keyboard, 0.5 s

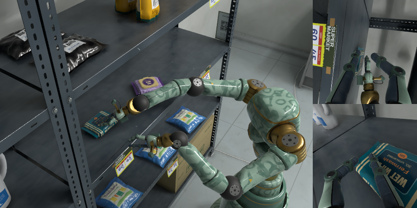R -216 897 952, -90 31 -32, -26 20 94, 15, tips 0 -15 96, 0 11 104. L -88 875 819, -96 24 14, -24 -97 3, 15, tips 0 14 96, 0 -12 104. Camera 953, 0 64 77, 100 0 0

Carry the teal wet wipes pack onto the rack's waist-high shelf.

R> a1 f6 s4 x1 L> w1
